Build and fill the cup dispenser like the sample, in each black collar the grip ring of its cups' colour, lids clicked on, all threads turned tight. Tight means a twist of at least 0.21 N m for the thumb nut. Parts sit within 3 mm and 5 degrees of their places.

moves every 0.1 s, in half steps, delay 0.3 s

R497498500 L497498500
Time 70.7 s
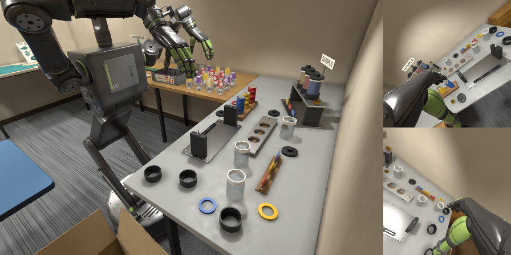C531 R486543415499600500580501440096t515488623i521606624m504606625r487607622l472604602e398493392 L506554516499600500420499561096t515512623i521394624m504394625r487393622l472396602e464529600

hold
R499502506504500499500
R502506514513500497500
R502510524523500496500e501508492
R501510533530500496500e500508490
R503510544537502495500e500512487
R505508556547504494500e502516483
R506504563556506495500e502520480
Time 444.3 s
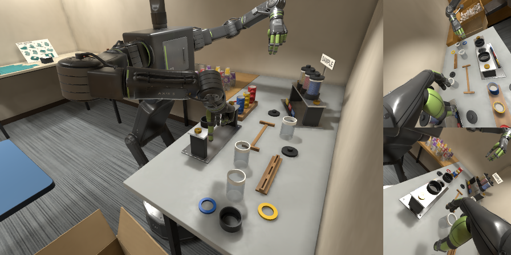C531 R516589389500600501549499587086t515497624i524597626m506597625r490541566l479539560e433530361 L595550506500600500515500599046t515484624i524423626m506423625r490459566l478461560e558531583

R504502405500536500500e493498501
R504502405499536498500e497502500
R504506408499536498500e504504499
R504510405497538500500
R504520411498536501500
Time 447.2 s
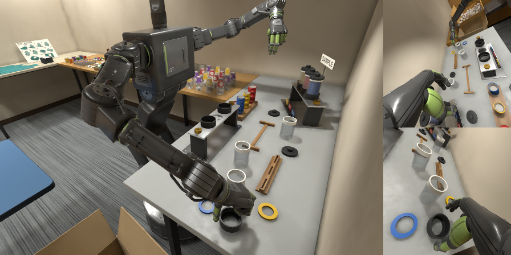C531 R522628341500600500592500539086t515497624i524597626m506597625r490541566l479539560e443548362 L595550506500600500515500599046t515484624i524423626m506423625r490459566l478461560e558531583

hold
hold
hold
Rt500505500i500496500m500495500
hold
Ri500496500m500495500
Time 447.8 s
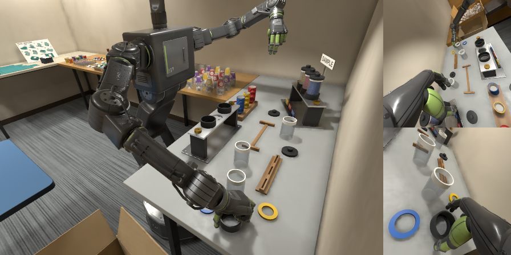C531 R522633341500600500592500539086t515497624i524597626m506597625r490541566l479539560e444551362 L595550506500600500515500599046t515484624i524423626m506423625r490459566l478461560e558531583

Rt500504500i500496500m500495500
Rt500504500i500496500m500495500
Rt500504500i500496500m500495500
Rt500504500i500496500m500495500
Rt500504500i500496500m500495500
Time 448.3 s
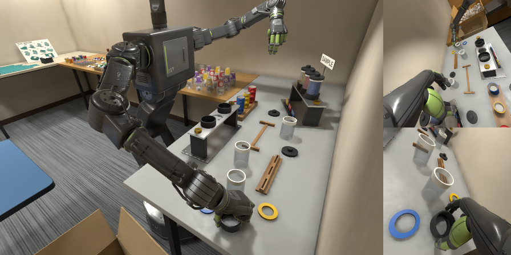C531 R522633341500600500592500539073t515503625i524591626m506590625r490541566l479539560e444551362 L595550506500600500515500599046t515484624i524423626m506423625r490459566l478461560e558531583

Rt500504500i500496500m500495500
Rt500499500i500496500m501500500
Ri500496500m500501500
Rt500505500i500499500m500498500
Rt500515500i500496500m500493499r500500498l500500498
Rt501524498i499492500m500489498r500500497
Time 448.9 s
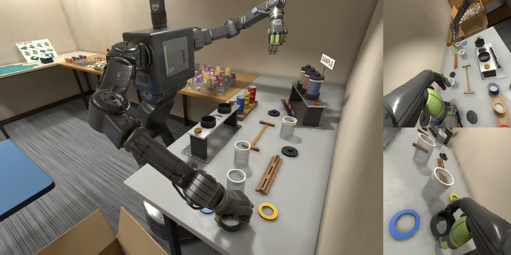C531 R522633341500600500592500539065t515505624i524585626m506585626r490541566l479539560e444551362 L595550506500600500515500599046t515484624i524423626m506423625r490459566l478461560e558531583

Rt501523498i499490500m500489498l501500497
Rt501522497i499489499m500488497r500500497l501501497
Ri499488499m500487498r500500497
Rl500500498
Rt501523497i499489499r500500497l500500498
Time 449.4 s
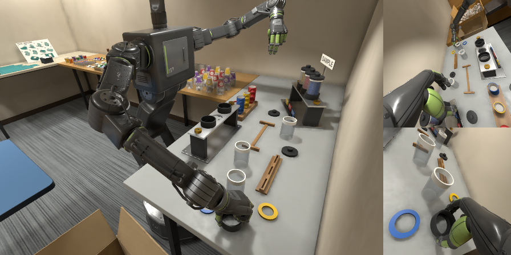C531 R522633341500600500592500539061t515509625i524585626m506584625r490541563l479539557e444551362 L595550506500600500515500599046t515484624i524423626m506423625r490459566l478461560e558531583

R498486501
R498464501m500489498r500500497l500501498
R497434500e482458494
R497408500e482448491
R498392501r499501498l500501498e475444495
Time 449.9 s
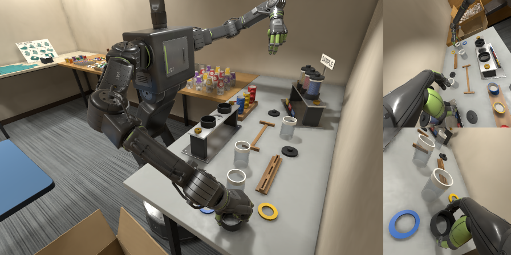C531 R522630341500600500592500539061t515508624i524584625m506583625r491540559l479540553e442549362 L595550506500600500515500599046t515484624i524423626m506423625r490459566l478461560e558531583

R498390504e481450495
R497396518500494500500e479458497
R499402540500484500500r500502499e483458501
R500420562501474502500
R500440578501468502500
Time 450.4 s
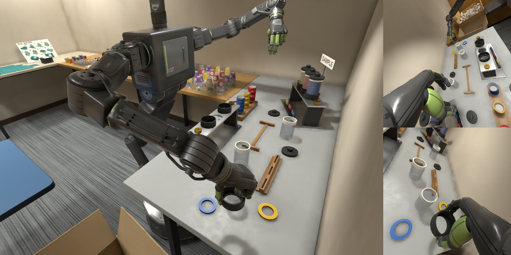C531 R522603342501600500591500541061t515508624i524584625m506583625r490541556l478541551e435535360 L595549506500600500515500599046t515484624i524423626m506423625r490459566l478461560e558530583

R502458590502464499500
R501474592502462499500
R501484592500462500500
R500488591500462500500e518488500
R500490594501462502500
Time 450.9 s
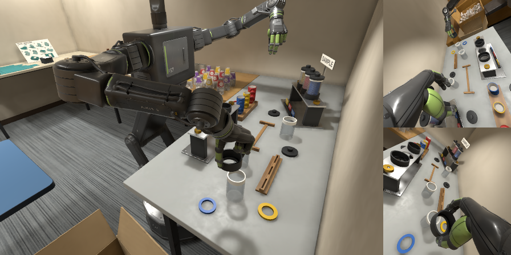C531 R522589363501600500575500566061t515508624i524584625m506583625r490543556l478541551e434530361 L595550506500600500515500599046t515484624i524423626m506423625r490459566l478461560e558531583

R500492594503462500500
R501494592502462499500
R500494591500464500500
R500494591500464500500e545490504
R500496591502462499500
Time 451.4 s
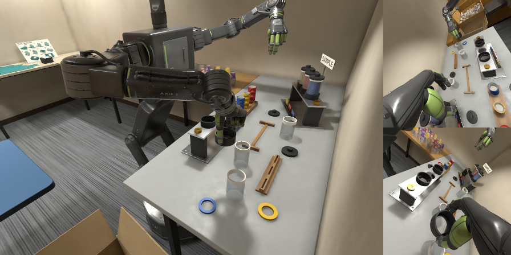C531 R522587388500600500547500588061t515508624i524584625m506583625r490543556l478541551e440528361 L595550506500600500515500599046t515484624i524423626m506423625r490459566l478461560e558531583

R500496591502462499500
R499496592500464500500
R499498592500464500500
R500498591500462500500e571492519
R500500591501462502500t502523498e574494524
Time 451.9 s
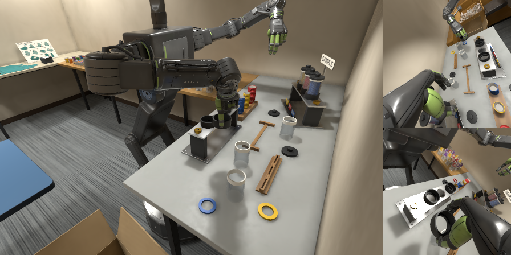C531 R523586411501600500518500598061t515508624i524584625m506583625r490543556l478541551e450527362 L595550506500600500515500599046t515484624i524423626m506423625r490459566l478461560e558531583

R500498591502464499500e577500530
R500502591502464499500e574500532
R499502587502464499500
R497514575500470500500
R499528558500476500500
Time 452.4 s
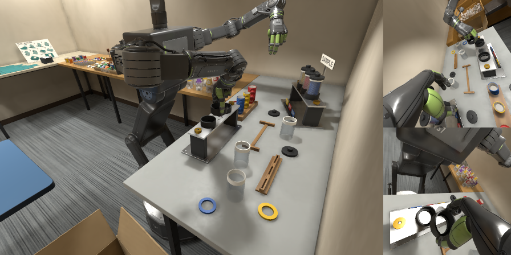C531 R523586436500600500483500598061t516508624i524584625m506583625r490543556l478541551e469526368 L595550506500600500515500599046t515484624i524423626m506423625r490459566l478461560e558531583

R498540535500484500500
R497546515
R497538503e509520505
R497516497e501506502 Le500498500
R497502497502500499500
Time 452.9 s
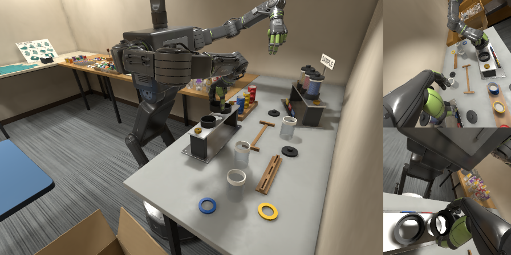C531 R523593452500600500461500592061t516508624i524584625m506583625r490543556l478541551e485530377 L595550507500600500515500599046t515484624i524423626m506423625r490459566l478461560e558531583

hold
R498494501
hold
hold
hold
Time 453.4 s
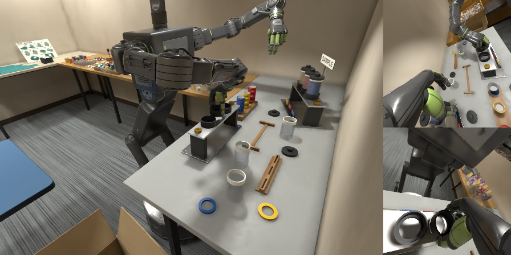C531 R523597452500600501461499592061t516508624i524584625m506583625r490543556l478541551e486532378 L595550507500600500515500599046t515484624i524423626m506423625r490459566l478461560e558530583

hold
hold
R494498499
hold
hold
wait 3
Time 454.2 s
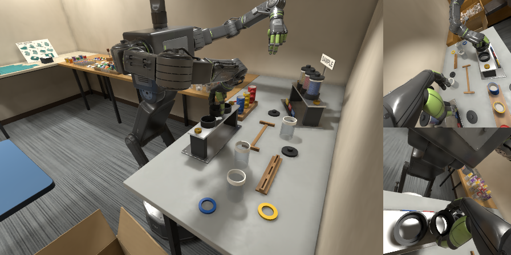C531 R523597452500600501461499592061t516508624i524584625m506583625r490543556l478541551e486533377 L595550506500600500515500599046t515484624i524423626m506423625r490459566l478461560e558530583

hold
R496504498502500493500
R494510499504500486500
R494512499506500485500
R496510501506500485500
R496508501
R497508500t500523498
R494504499502500499500
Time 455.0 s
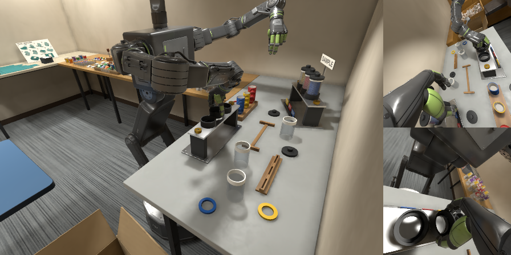C531 R523600452510599504461500592061t516508624i524584625m506583625r490543556l478541551e482535375 L595550506500600500515500599046t515484624i524423626m506423625r490459566l478461560e558530583

R492500499
R490498498500500500500
R492500496498500504500
R499502498495500509500
R504502502494500515500
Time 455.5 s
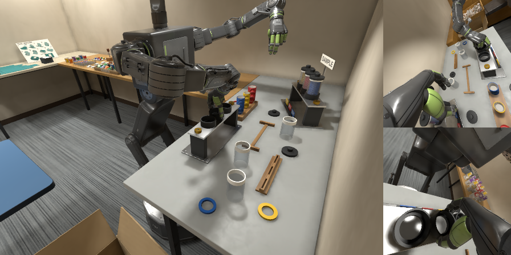C531 R522601452512599505461500592061t515508625i524584625m506583625r490543556l478541551e481536374 L595550506500600500515500599046t515484624i524423626m506423625r490459566l478461560e558530583

R505504503494500515500e528496518
R504506502495500509500
R503502500
hold
hold
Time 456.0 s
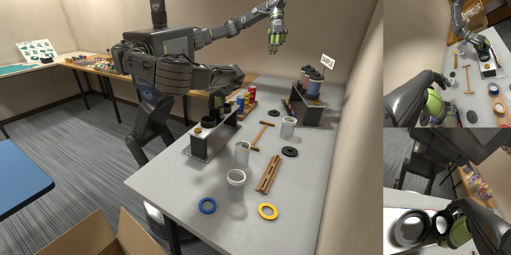C531 R523603452502600501461500592061t515508625i524584625m506583625r490543556l478541551e485535377 L595550507500600500515500599046t515484624i524423626m506423625r490459566l478461560e558530583

hold
R497500500t501517499i499492500m500491499
Rt500506500i500497500m500497500
R496498498t500499500i500501500m500501500
Rt500497500i500503500m500503500
R497498500500500500500t500495500i500505500m500505500
Rt500488500i500513500m500514500r500498504l500500503
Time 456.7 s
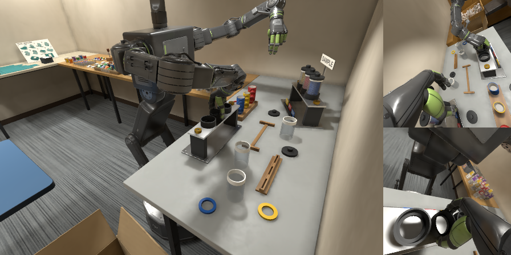C531 R523603452501600500461500592062t515507625i524584625m507584626r490543556l478541551e486535378 L595550506500600500515500599046t515484624i524423626m506423625r490459566l478461560e558530583

R497498500t500491500i500510500m500511500r500499504l500499503
Rt500495500r500498507l501498506
Rl500499504
Rt500501500r500500504l500500503
R497494500r500500502l500500502
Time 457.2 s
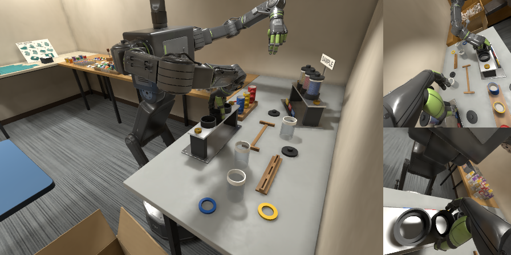C531 R523603452501600500461500592086t515496625i524597626m507597626r490541559l478541554e486535378 L595550506500600500515500599046t515484624i524423626m506423625r490459566l478461560e558530583

R497480500r500500502
R497464500
R497458500r500500502l500500501
R497460500e497472500
R497474500e503482503
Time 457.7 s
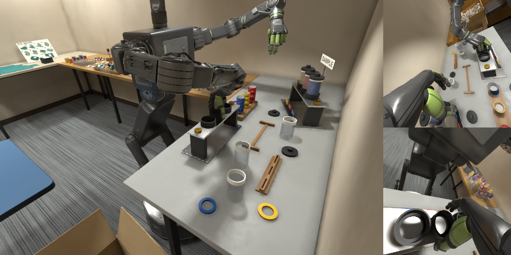C531 R523600452501600500461500592086t515497625i524597626m507597626r490541565l478540558e486533377 L595550506500600500515500599046t515484624i524423626m506423625r490459566l478461560e558530583

Rl501499501
hold
hold
hold
R497496500t500499500i498501500m499493499
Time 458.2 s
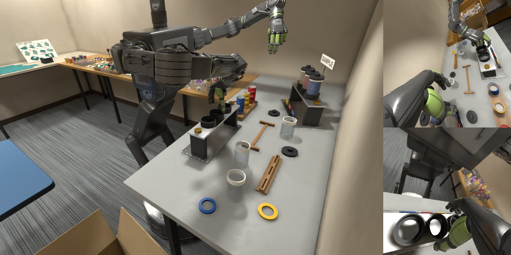C531 R523593452501600500461500592086t515497625i524597626m507597626r490541566l479539560e485530377 L595550506500600500515500599046t515484624i524423626m506423625r490459566l478461560e558530583

Rt500496500i496504500m498472492
Rt500493499i493507499m499452470
Rt500493498i493507498m500456455
Rm502475462
Rt500497499
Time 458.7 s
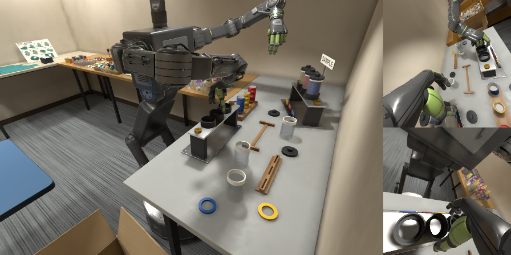C531 R523593452501600500461500592078t515493624i520602625m504568616r490541566l479539560e485530377 L595550506500600500515500599046t515484624i524423626m506423625r490459566l478461560e558530583

Rm500498493
Rm500500495
hold
hold
hold
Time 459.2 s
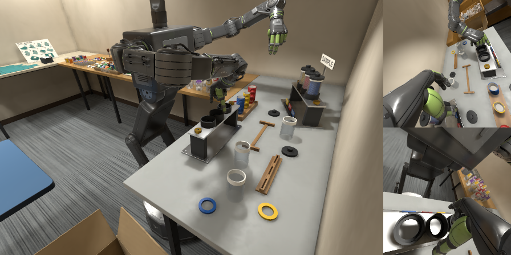C531 R523593452501600500461500592071t515488623i515604624m506543576r490541566l479539560e485530377 L595550506500600500515500599046t515484624i524423626m506423625r490459566l478461560e558530583

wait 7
R490500472500510500500t500513501i500492501
R481502440500522500500t500517500i499488501
R475504417500530500500t500515498i500488500e422500453
R472504406500534500500t500511493i500494499e409498453
R472504404500536500500t501512485i500492489e403496458
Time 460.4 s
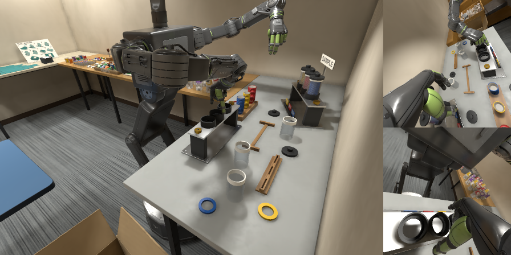C531 R522594448501600500466500594062t515494624i515599626m506544574r490541566l479539560e483530376 L595550507500600500515500599046t515484624i524423626m506423625r490459566l478461560e558530583

R474504402500538500500t501510485i501488482e406498469
R474506400501538502500t501511489i501489483
R474504402500536500500t501510495i502491491
R471504399500538500500i501490498
R472506401500538500500t500504500i501489500e417502494
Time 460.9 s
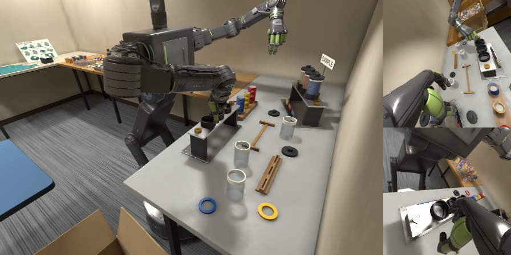C531 R516595422501600500499500600031t516515609i516579612m506544574r490541566l479539560e458530364 L595550506500600500515500599046t515484624i524423626m506423625r490459566l478461560e558531583

R473506398498538501500t500506500i500495500e426500499
R474504400498536501500t500503501i500499500e434502502
R472504401498536501500t500499499i500498499m500500499r500500499l500500499e441508505
R474504402500536500500t500499500i500497500m500500501l500501500e448506507
R472504401500538500500t500502500m500500501e454506507
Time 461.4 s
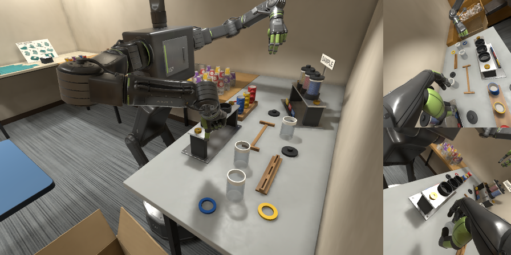C531 R509597392500600501537499593014t517527607i517568608m506544574r490541566l479539560e431532361 L595550506500600500515500599046t515484624i524423626m506423625r490459566l478461560e558530583

R474506402500538500500t501503499i501497499m500500499l500500499e462502508
R472510401498536501500t501503500i500499500m500501500l500499500e471504506
R473520405498534501500t501503499i501496499m500500499l500500499e480510504
R479546421498530501500t500499501i500501501m500500501r500500501l500500501e493514501
R484574440499524498500t500500501e509520498
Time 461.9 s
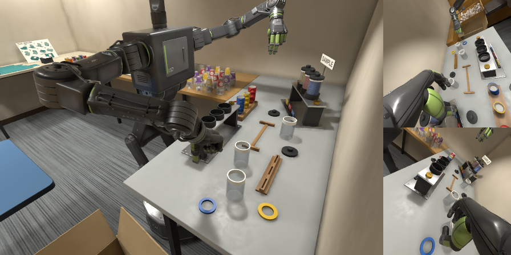C531 R503599367500600501564499577011t517528606i518564607m506543574r490541566l479539559e420533362 L595550506500600500515500599046t515484624i524423626m506423625r490459566l478461560e558530583

R490594469499512498500
R495600491
R500588500
R498570501
R498540501
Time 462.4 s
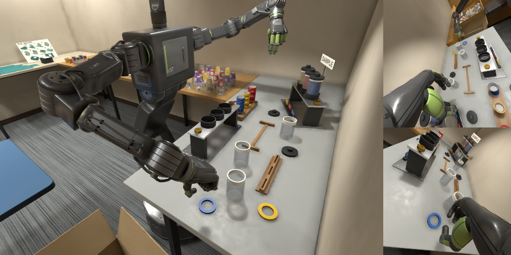C531 R499620351500600501579499562011t518529607i518565608m506544574r490540566l478539560e421540362 L595550506500600500515500599046t515484624i524423626m506423625r490459566l478461560e558530583

hold
R498498501
hold
hold
hold
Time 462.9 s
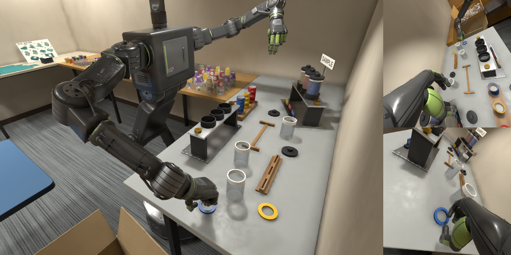C531 R499630351500600500579500562011t518529607i518565608m506544574r490540566l478539560e424545362 L595550506500600500515500599046t515484624i524423626m506423625r490459566l478461560e558530583

hold
R500498503
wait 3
R504516505
R508532506
R507540505e523516499
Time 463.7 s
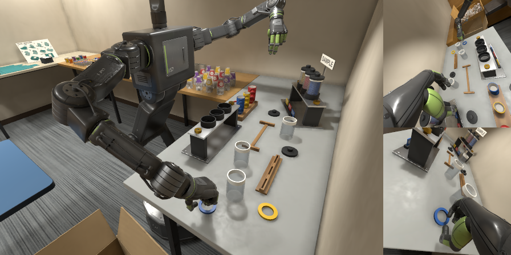C531 R499630351500600500579500562011t518529607i518565608m506544574r490540566l478539560e424545362 L595550506500600500515500599046t515484624i524423626m506423625r490459566l478461560e558530583

R504540505e523516499
R501534502
R498528501
R498516501
R498504501
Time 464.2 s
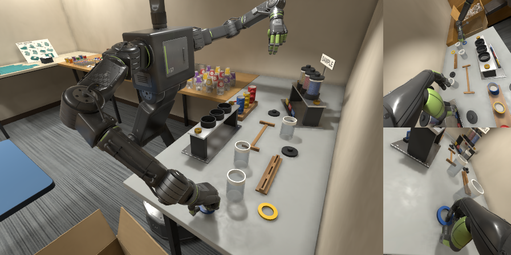C531 R501639352500600500579500562011t518529607i518565608m506544574r490540566l478539560e430549362 L595550506500600500515500599046t515484624i524423626m506423625r490459566l478461560e558531583

hold
Rt500499500i499501501
Rt500505500i500496501
hold
Ri500496501
